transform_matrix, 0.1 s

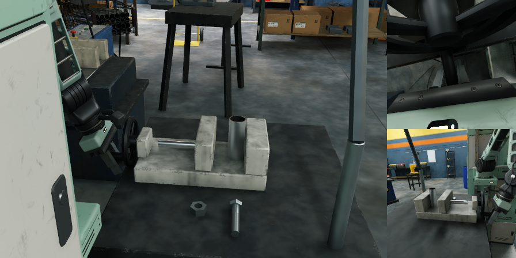R 648 -133 -17, 9 -41 -91, -99 0 -10, 22. Camera -233 -413 525, 90 9 -43, 10 -99 1
matrix: -0.044 -0.995 0.093 0.648 -0.911 0.002 -0.413 -0.133 0.410 -0.103 -0.906 -0.017; gripper: 0.022

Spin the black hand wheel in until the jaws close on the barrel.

matrix: -0.050 -0.995 0.091 0.680 -0.914 0.009 -0.406 -0.134 0.403 -0.103 -0.909 0.017; gripper: 0.018
